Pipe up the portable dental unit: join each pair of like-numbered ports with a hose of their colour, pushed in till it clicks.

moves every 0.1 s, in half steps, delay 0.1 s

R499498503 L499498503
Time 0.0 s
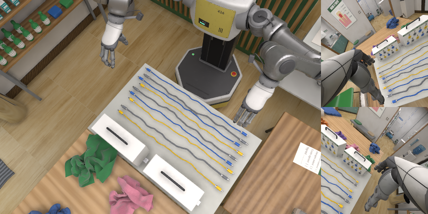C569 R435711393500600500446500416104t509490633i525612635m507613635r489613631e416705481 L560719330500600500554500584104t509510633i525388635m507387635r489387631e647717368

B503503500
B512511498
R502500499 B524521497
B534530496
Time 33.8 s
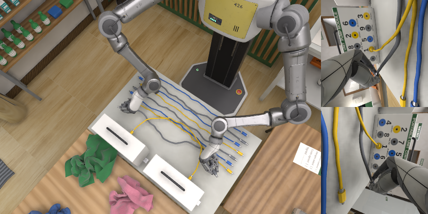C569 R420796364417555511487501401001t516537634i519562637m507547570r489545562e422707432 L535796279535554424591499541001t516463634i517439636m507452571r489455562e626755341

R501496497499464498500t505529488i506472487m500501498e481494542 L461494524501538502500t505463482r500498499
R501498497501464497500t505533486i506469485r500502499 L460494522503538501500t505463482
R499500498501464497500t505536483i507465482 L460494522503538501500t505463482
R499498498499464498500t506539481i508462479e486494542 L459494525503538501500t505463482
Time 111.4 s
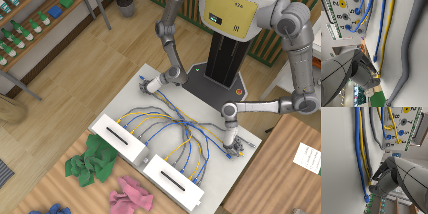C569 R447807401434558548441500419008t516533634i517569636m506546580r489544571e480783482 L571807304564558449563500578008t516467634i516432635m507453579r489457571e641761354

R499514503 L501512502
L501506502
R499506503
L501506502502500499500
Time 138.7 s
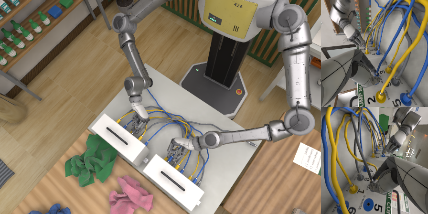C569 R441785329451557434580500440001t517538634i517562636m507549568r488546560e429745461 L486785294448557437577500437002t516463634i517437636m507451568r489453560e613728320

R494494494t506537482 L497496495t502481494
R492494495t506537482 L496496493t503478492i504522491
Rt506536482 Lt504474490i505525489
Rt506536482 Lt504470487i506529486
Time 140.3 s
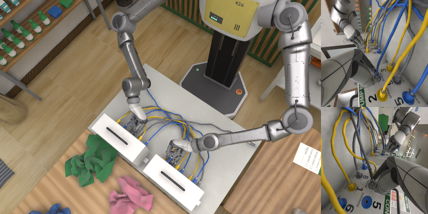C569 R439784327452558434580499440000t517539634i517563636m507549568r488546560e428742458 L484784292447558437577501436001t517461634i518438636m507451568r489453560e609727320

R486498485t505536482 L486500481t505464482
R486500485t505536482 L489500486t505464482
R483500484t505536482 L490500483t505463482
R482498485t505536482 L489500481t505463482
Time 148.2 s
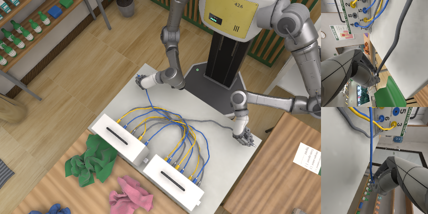C569 R444792405447555564424500436001t516538634i518563636m507547575r489544567e488785471 L581792312563555445566500575001t516463634i518438636m507453575r489456566e649746343

R497468469501462502500t502519493i503479492m500500497r500501497e497500511 L459466487500532500500t503472489i503528487m500500497r500499497
R496472467500462500500t503523491i505476490m500500497r500501497 L458472486500532500500t504469486i503531484m500500497r500499497
R494478464500462500500t503527489i505473488m500500497r500501497 L454476486500532500500t505466484i505534482m500500497r500499497
R493482462500462500500t504530487i506469485m500500497 L453480484500534500500t505463481i507537479m500499497
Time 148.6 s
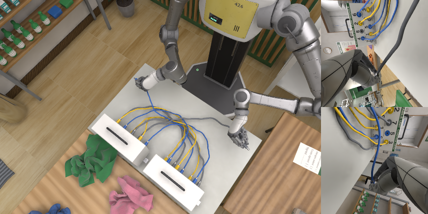C569 R443785396431555547444501417001t516538634i517563636m507547571r489544563e485784473 L572785308549554432581499558001t516462634i517438636m507453571r489455562e650739338

R493484462500462500500t504533485i507466483m500501497r500501498 L453484484500534500500t506463482r500499499
R494486464499462498500t505536483i508463480 L452486483500532500500t506463482m500499498r500499499
R494488464499462498500t505536483r499502499 L451486481501532502500t505463482m500499499
R493488462499462498500t505536482 L451486481503534501500t505463482e499460479
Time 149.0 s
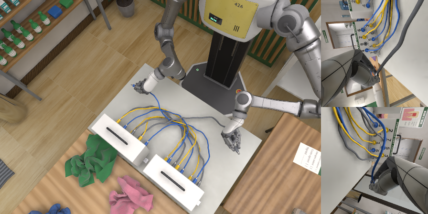C569 R441782387421555527469502405001t516538634i517562636m507548568r489545561e478782476 L560782304532554422593499537001t516462634i517438636m507452568r489454560e650732334

R492490460499462498500t505536482e449478517 L451488481503534501500t505463481e497460480
R492492460497462499500t505536482e445476517 L451490481501532502500t506463481e497466483
R492492460497462499500t505536482 L449492482501532502500t505463482e495472484
R490494461499460498500t505536483 L448492480501534502500t505464482e493474485
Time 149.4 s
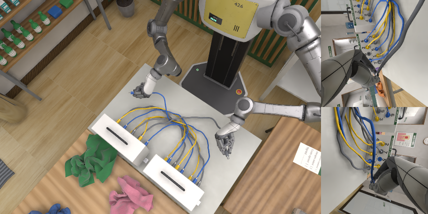C569 R440780377417555504497502400001t517538634i517562636m507548568r488547560e468778479 L549780299512555417599498513001t516462634i517438636m507451568r489454560e650725330

R489494460499460498500t505535483 L450494479503534501500t505464482e492474486
R489494460498462497500t505536482 L450494479503534501500t505463482e489476486
R489496460498462497500t505536482 L449494477502534503500t506463482
R488498458499462498500t505536482 L449498477502532503500t506463482
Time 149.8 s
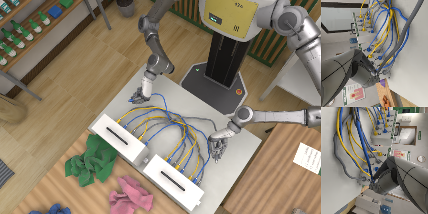C569 R438779366420556480525501403001t517538634i517562636m507548568r488547560e457772481 L537779294492555417599498489001t516462634i517438636m507451568r489454560e648719327

R486500457499462498500t505536482 L449498477503532501500t506463482
R486500457499460498500t505536482 L449500477503534501500t506463482
R486502457501460497500t505536482 L448500476501534502500t506463482
R487504456501460497500t505536482 L448504476501532502500t506463482i508536480
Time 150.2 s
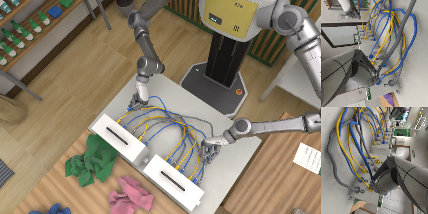C569 R436779356429556458551501414001t517538634i517562636m507548568r488547560e445763482 L525779289472556422594499465001t516462634i517438636m507451568r489454560e644718325

R486508454499462498500t505536482 L448508476503532501500t506463482
R486514454499462498500t505536482 L449512475502532499500t506463482
R485520456499464498500t505536482 L453520477500530500500t506463482
R485522460501470497500t505536482 L457524479501526502500t506463482
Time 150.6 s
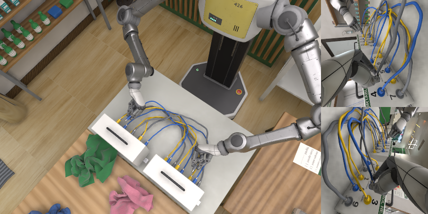C569 R435781346441557442571501429001t517538634i517562636m507548568r488547560e433751478 L514781284456557430585500447001t516462634i517438636m507451568r489454560e636722323

R486514473501482497500t505536482 L473518486501516502500t506463482
R490504487499492498500t505536482 L488504491500506500500t505466484i507534482
R496498498t505533484i507466482 Lt505470486i506531485
Rt503525490i505473488m500501499r500500499 L501496502t504477491i504523490m500500499r500499499
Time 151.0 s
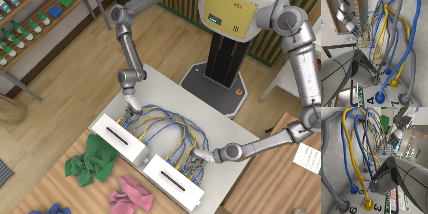C569 R432785339451557434580500440001t517538634i517562636m507548568r488547560e426742472 L507785280448557437577500436001t516462634i517438636m507451568r489454560e629728323

R501498502t502517494i503481493m500501498 Lt503482494i503518493
Rt502517494i503482493m500500499
Rt502517494 Li499519492
hold
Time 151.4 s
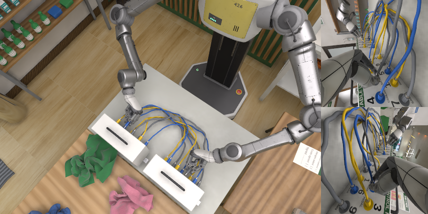C569 R432785339451557434580500440002t516538634i517563636m507549567r488547559e426742472 L507785280448557437577500436002t516463634i517438636m507451567r489453559e629727323

hold
hold
hold
Lt504481493i502518493m500500501r500500501
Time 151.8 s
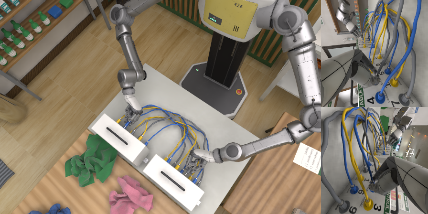C569 R432785339451557434580500440002t516537634i517562636m507549567r488547559e426742472 L507785280448557436577500437002t516463634i518438636m507451567r489453559e629727323

L499498503
R500496500 L496500500
R499496498 L493500497
R497498495 L492498495
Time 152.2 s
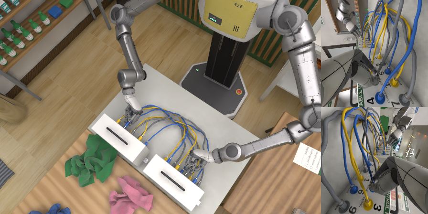C569 R432784339451557434580500440002t516537634i517562636m507549567r488547559e426742472 L507785280448557436577500437002t516463634i517438636m507451568r489453560e628728323

R498498492 L493498497
R498498492 L493496497
R497498495 L495494496
R495496496 L495492496
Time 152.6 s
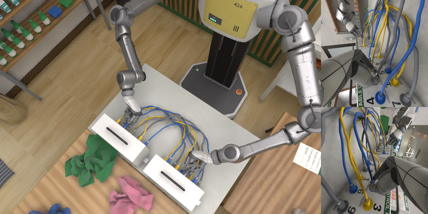C569 R431784337451557434580500440002t516537634i517562636m507549567r488547559e426741470 L505785279448557436577500437002t516463634i517438636m507451568r489453560e627728322

R494498494t503521492i504479491m500500501r500500501 L495494496t505478492i504521491
Rt504525490i505475489 L497496495t505474490i505525489
Rt504529488i505471487 Lt506471488i506529487
Rt505532486i506468484 Lt506467485i506532484
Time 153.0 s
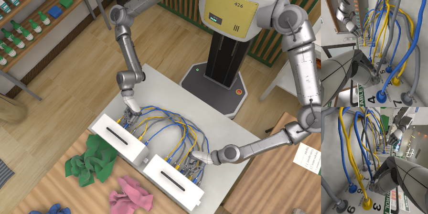C569 R431784337451557434580500440001t516538634i517562636m507549568r488547560e426741469 L505784278448557437577500436002t516462634i517438636m507451568r489453560e626727322

Rt505535484i507465482 Lt506464483i507535482
Rt505536482i507464480 Lt507463482i508537480
R495498496t505536482 L496496498t507464482
R490498492t505536482 L495496491t507464482
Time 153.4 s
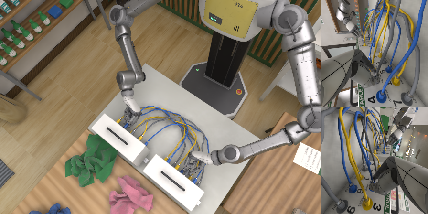C569 R431784337451557434580500440001t517539634i517562636m507549568r488547560e426741469 L505784278448557437577500436001t517462634i517438636m507451568r489453560e626727322

R487498489t505535483i507463480 L491494485
R486498485t505535483 L489496481
R483498484t505535483 L489496481
R483498484t504535483i507462479 L489496481
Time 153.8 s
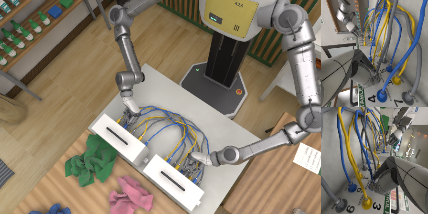C569 R430784336452558434580500441001t517539634i518563636m507549568r488547560e425740468 L504784277448557437577500436000t517461634i517437636m507451568r489453560e624727322

R482498483t504535483 L487498480t504465483i508538479
R484500482t504535483 L486498481t504465483
R484502482t504535483 L486500481t504465483
R481502481t504535483 Lt504465483
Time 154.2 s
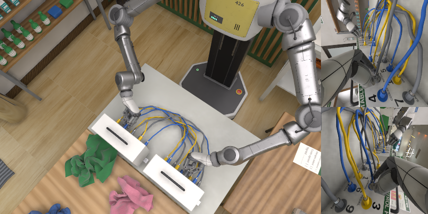C569 R430784336452558434580500441001t517539634i518562636m507549568r488547560e425739467 L504784277448558437577500436000t517461633i517437636m507451568r489453560e623727321

R481504481t504535483 L485502479t504465483
R481502481t504535483 L485500479t504465483
R487500489t504535483 L489498481t504465483
R495498499t504535483 L500498496t504465483
